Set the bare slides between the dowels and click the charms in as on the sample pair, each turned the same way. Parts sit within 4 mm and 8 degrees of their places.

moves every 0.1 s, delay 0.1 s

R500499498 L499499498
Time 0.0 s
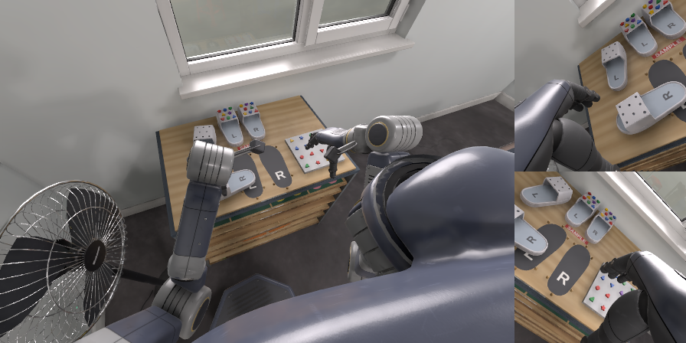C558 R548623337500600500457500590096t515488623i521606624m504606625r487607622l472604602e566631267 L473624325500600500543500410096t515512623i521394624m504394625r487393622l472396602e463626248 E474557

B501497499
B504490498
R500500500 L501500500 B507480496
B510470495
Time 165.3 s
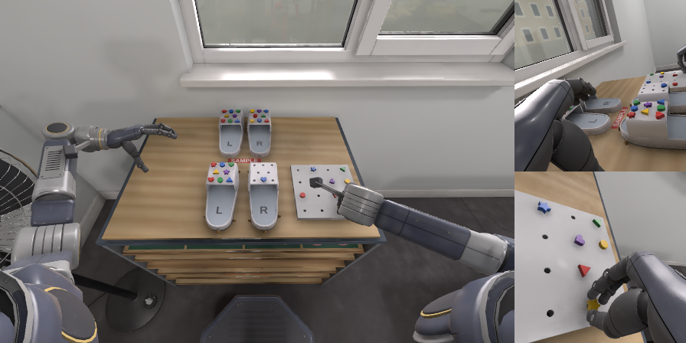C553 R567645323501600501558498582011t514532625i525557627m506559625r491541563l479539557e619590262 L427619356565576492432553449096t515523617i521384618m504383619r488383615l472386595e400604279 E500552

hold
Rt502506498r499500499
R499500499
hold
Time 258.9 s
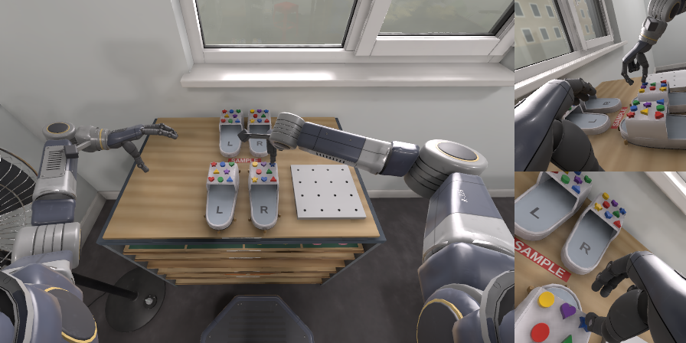C553 R514632366499600500500500600034t515525624i523574626m507574626r490540566l478539560e587577306 L427619357565576492432553449096t515523617i521384618m504383619r488383615l472386595e401604280 E500552

R506463492t501488499e508479500
R516459483t499501499
R526467473t499505499
R534480468t499506500
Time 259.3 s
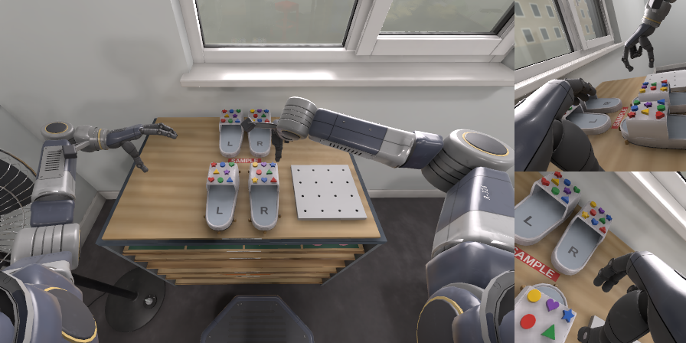C553 R519618360500600502500498600055t516510625i523579626m507579626r490540566l478539560e592571304 L427618356565576492432553449096t515523617i521384618m504383619r488383615l472386595e401604279 E500552

R538491465t499503500e536497472
R539495463e537496467
R539495462
R539495462
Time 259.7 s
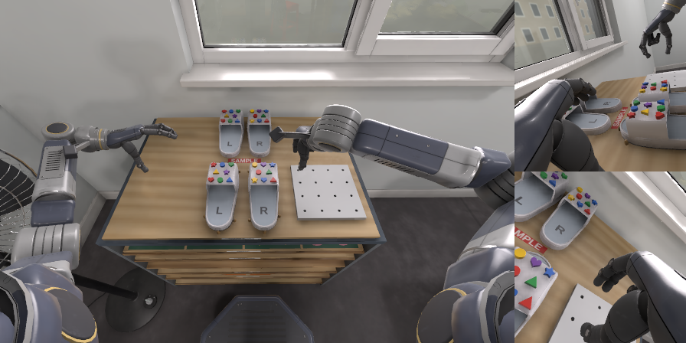C553 R534614345500600502500498600051t515514624i523579626m507579626r490540566l478539560e607569292 L427619356565576492432553449096t515523617i521384618m504383619r488383615l472386595e400604279 E500552

R539496463
R539496463e530498447
R536496465
R522497478
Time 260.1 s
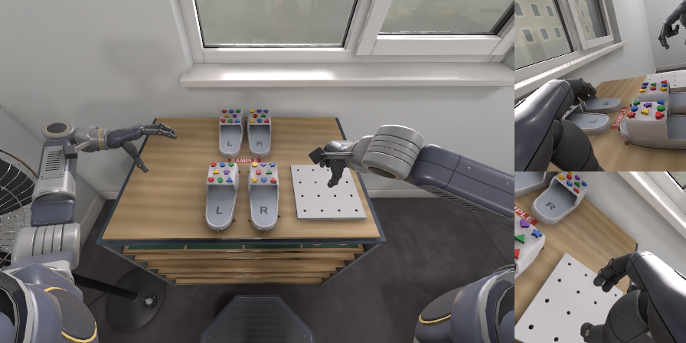C553 R551612329500600502500498600051t515514624i523579626m507579626r490540566l478539560e621569271 L427619356565576492432553449096t515523617i521384618m504383619r488383615l472386595e400604279 E500552

hold
hold
hold
R500500499
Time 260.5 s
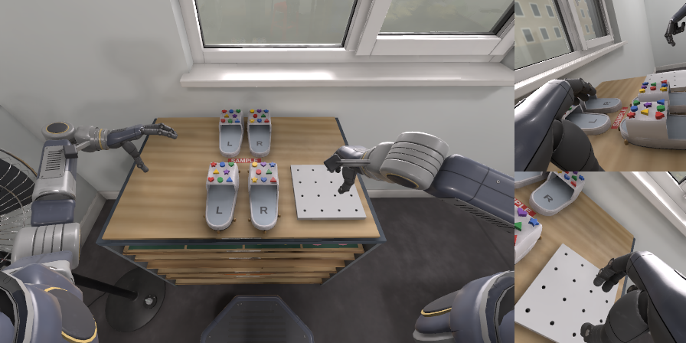C553 R554611326500600501499499600051t515514624i523579626m507579626r490540566l478539560e625569262 L427619356565576492432553449096t515523617i521384618m504383619r488383615l472386595e401604279 E500552

hold
hold
R500500498
R500500498
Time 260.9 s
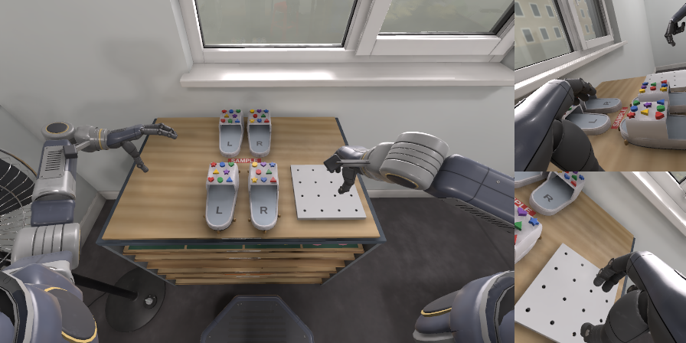C553 R554611326500600501500499600051t515514624i523579626m507579626r490540566l478539560e625569262 L427619356565576492432553449096t515523617i521384618m504383619r488383615l472386595e400604279 E500552

hold
hold
hold
hold
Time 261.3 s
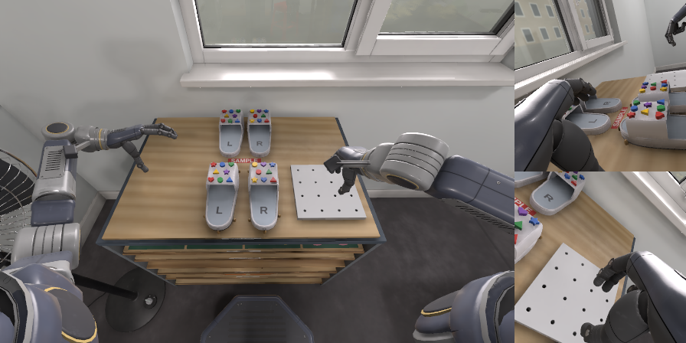C553 R554612326500600501500499600051t515514624i523579626m507579626r490540566l478539560e625569262 L427619356565576492432553449096t515523617i521384618m504383619r488383615l472386595e400604279 E500552

hold
hold
hold
hold
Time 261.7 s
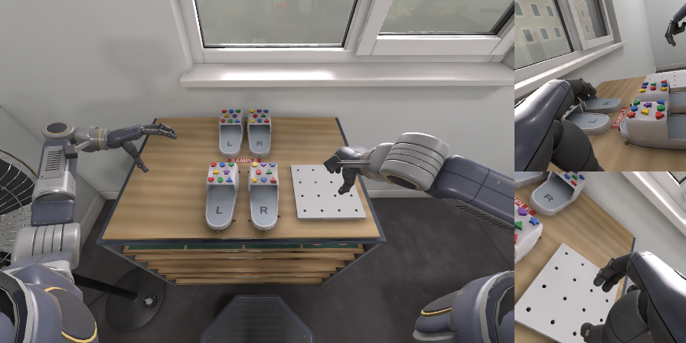C553 R554612326500600501500499600051t515514624i523579626m507579626r490540566l478539560e625569262 L427619356565576492432553449096t515523617i521384618m504383619r488383615l472386595e400604279 E500552

done
